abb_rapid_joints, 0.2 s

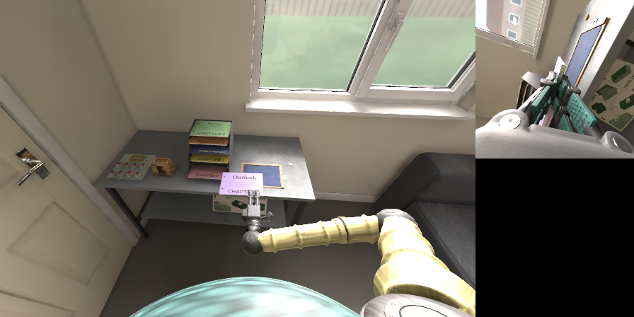R joints 42 48 88 124 135 -97 10, 631 -192 90, 96 -27 -4, -4 -2 -100, 6. Torso joints 695. Base. Head -11 43. Camera 132 -17 809, 72 -14 -68, -19 -98 0
MoveAbsJ [42.2,48.3,87.5,124.0,134.9,-96.9,10.5], vmax, fine, tool0;
g_MoveTo 5.5;
Set_torso [694.7];
Set_base [0.0,0.0,0.0];
Set_head [-11.1,43.0];

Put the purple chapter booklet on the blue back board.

MoveAbsJ [42.4,53.9,87.1,125.6,135.4,-94.6,12.9], vmax, fine, tool0;
g_MoveTo 0.0;
Set_base [0.2,0.0,0.0];
